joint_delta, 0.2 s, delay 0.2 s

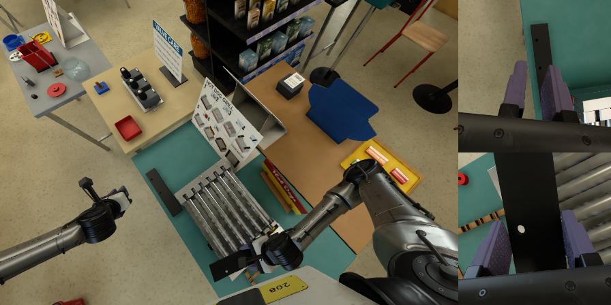R joints 34 39 -119 135 3 -55 -160, 80 -55 218, -5 54 -84, 100 10 0, 55. L joints 76 67 -123 127 9 -59 -78, 418 330 300, 62 6 -78, 10 -100 0, 20. Torso joints 620. Base. Head -17 69. Camera 213 -16 943, 35 -11 -93, -29 -96 0

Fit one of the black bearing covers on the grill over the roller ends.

R640502375473577623408490 L502502500502502500498500 T498 B500500500
